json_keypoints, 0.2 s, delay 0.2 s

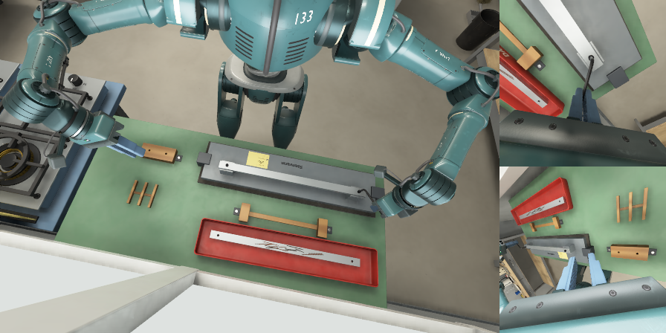R 413 -293 233, 1 54 -84, -1 -84 -54, 22. L 428 388 115, 1 2 -100, -59 81 0, 4. Base. Camera 610 -9 770, -36 1 -93, -14 99 6
{"right": {"points": [412.0, -358.1, 333.7, 413.0, -275.1, 244.5, 412.4, -310.4, 221.5]}, "left": {"points": [425.7, 386.5, 235.4, 420.5, 398.1, 115.4, 434.6, 378.7, 115.3]}, "base": [0.0, 0.0, 0.000]}

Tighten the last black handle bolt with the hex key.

{"right": {"points": [412.3, -358.1, 333.5, 413.3, -275.1, 244.3, 412.6, -310.4, 221.4]}, "left": {"points": [424.2, 388.7, 234.0, 420.3, 397.5, 114.0, 432.9, 382.0, 114.1]}, "base": [-0.2, 0.3, 0.001]}
